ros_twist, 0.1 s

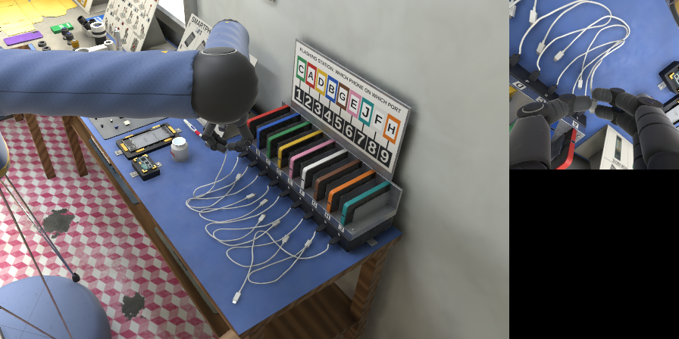R 700 -281 122, -1 9 -100, -66 75 7, 1, tips 0 -15 159, 15 6 161, -15 12 161. Base. Camera 107 -1206 1001, 45 60 -66, 81 -59 1

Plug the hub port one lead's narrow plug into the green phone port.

twist: {linear: {x: 0.060, y: -0.103, z: 0.005}, angular: {x: 0.17, y: 0.01, z: -1.15}}
gripper: {position: 0.000}
thumb: {thumb_x: 0.000, thumb_y: 0.000, thumb_z: 0.000}
index: {index_x: 0.000, index_y: 0.000, index_z: 0.000}
middle: {middle_x: 0.000, middle_y: 0.000, middle_z: 0.000}
cmd_vel: {linear: {x: 0.000, y: 0.000}, angular: {z: 0.00}}
